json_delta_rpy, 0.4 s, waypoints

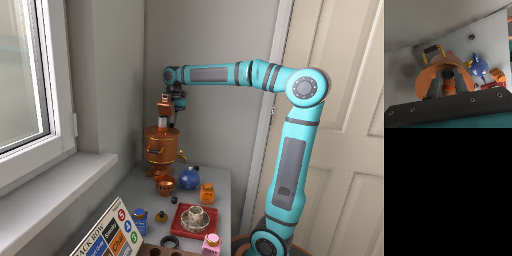R 605 1 243, 0 0 -100, -95 -30 0, 25. Camera -66 806 558, 54 -79 -30, -81 -58 8

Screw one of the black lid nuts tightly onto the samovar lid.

{"arm": {"position": {"x": 0.1, "y": -0.2, "z": -1.1}, "rotation": {"roll": 0.0, "pitch": 0.0, "yaw": -40.9}, "grip": 0.00}}
